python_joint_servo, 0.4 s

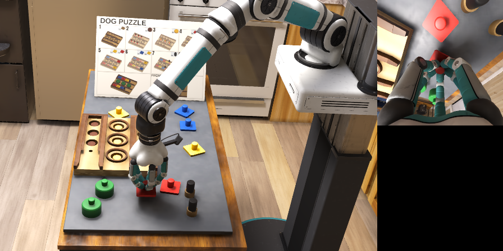R joints -32 59 75 0 46 -34, 605 345 71, 0 0 -100, 40 91 0, 15, tips 0 -15 146, 14 -5 146, 9 13 146, -9 13 146, -15 -5 146. Torso joints 839. Base. Camera 663 1519 1033, -11 -83 -54, -99 8 9
arm.servo_j([-0.561, 1.034, 1.306, 0.005, 0.796, -0.596])
arm.gripper.move(0.015)
arm.move_thumb(0.000, -0.015, 0.146)
arm.move_index(0.014, -0.005, 0.146)
arm.move_middle(0.009, 0.013, 0.146)
arm.move_ring(-0.009, 0.013, 0.146)
arm.move_little(-0.015, -0.005, 0.146)
torso.move(0.839)
base.move(0.000, 0.000, 0.000)

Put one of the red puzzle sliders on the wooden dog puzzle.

arm.servo_j([-0.417, 1.007, 1.251, 0.004, 0.879, -0.749])
arm.gripper.move(0.001)
arm.move_thumb(0.000, 0.001, 0.137)
arm.move_index(-0.008, 0.002, 0.132)
arm.move_middle(-0.003, -0.005, 0.133)
arm.move_ring(0.004, -0.006, 0.132)
arm.move_little(0.006, 0.001, 0.133)
